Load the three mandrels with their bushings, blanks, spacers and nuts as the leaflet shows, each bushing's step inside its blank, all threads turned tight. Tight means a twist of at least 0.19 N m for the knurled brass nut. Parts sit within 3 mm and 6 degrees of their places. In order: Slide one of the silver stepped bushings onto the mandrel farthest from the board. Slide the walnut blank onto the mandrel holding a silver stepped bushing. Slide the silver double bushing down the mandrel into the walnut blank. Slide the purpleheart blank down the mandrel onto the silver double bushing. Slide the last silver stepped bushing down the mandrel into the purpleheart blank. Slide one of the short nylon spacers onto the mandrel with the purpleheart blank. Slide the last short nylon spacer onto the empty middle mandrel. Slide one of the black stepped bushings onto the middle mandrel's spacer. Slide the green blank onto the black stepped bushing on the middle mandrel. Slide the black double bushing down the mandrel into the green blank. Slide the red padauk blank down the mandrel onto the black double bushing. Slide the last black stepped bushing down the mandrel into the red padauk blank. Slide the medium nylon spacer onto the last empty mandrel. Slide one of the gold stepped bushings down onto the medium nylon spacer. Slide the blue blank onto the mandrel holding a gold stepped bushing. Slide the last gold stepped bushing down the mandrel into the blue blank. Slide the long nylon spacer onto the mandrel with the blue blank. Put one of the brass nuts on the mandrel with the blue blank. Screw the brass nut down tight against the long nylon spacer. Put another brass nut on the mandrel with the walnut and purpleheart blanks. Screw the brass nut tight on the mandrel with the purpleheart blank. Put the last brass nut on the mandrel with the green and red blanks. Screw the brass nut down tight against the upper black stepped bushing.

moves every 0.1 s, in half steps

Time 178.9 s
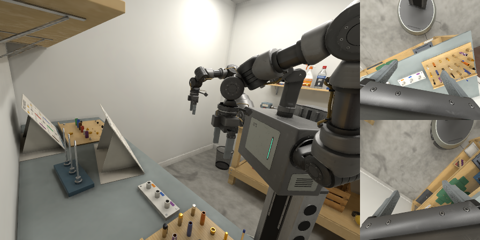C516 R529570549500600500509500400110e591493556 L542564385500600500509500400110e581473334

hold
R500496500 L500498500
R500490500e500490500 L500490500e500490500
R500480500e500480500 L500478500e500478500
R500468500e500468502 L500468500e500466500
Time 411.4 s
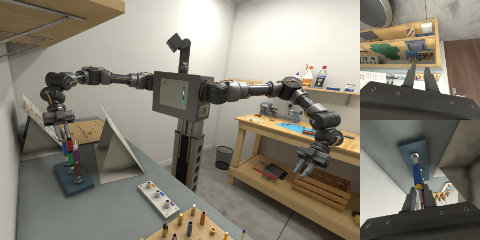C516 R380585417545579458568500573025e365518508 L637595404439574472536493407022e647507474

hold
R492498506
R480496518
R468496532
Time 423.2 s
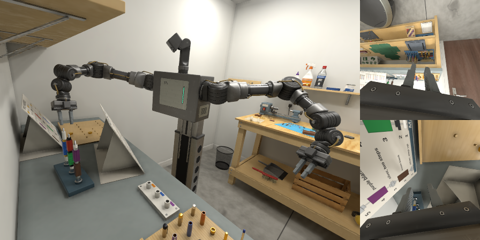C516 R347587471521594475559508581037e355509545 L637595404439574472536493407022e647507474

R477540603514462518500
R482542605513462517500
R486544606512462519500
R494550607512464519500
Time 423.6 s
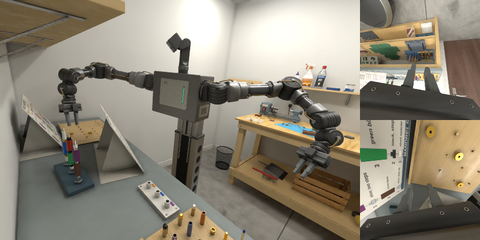C516 R343595492514598488535506593037e354510555 L637595404439574472535493407022e647507474

R504552610512464519500e503514566
R514558610513466517500e506516573
R523560608511470517500e509522576
R526556592508478512500
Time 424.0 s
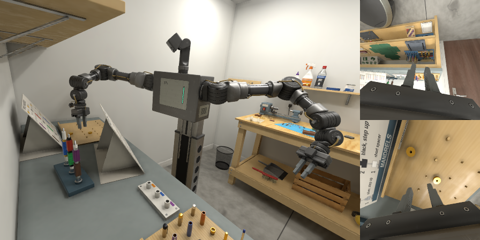C516 R345606513504600498512502599037e355514569 L637595404439574472536493407022e647508474

R527546572505486507500
R520532546503492505500
R512516521
R505506505
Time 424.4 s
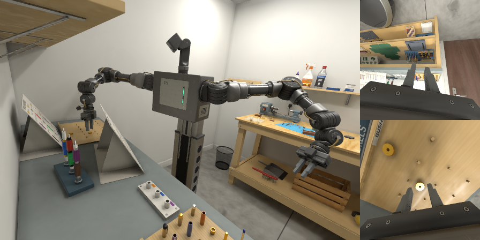C516 R349613523500600500505500600037e357518577 L637595404439574472536493407022e647508474

hold
hold
hold
R500516500
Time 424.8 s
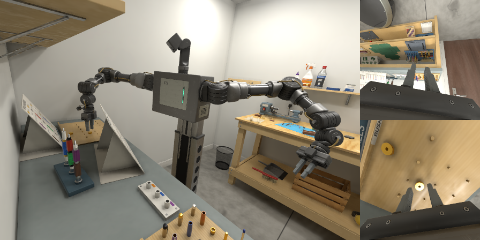C516 R349613523500600500505500600037e357518577 L637595404439574472536493407022e647508474

R500532500
R500536500
R498526498e497516493
R500514498e498512500
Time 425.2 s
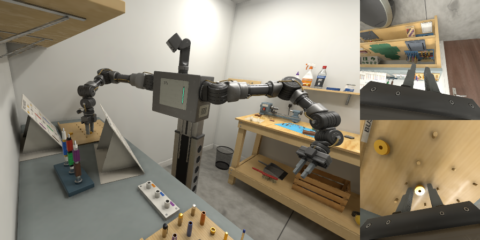C516 R349619523500600500505500600037e356520576 L637595404439574472535493407022e647507474

hold
hold
R500498500500500500479
hold
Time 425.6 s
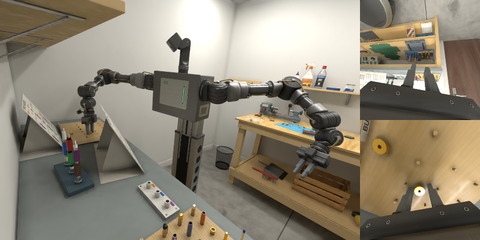C516 R349619523500600500505500600037e356521576 L637595404439574472535493407022e647507474

hold
hold
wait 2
R500498500500500500492
R501488496500498500500
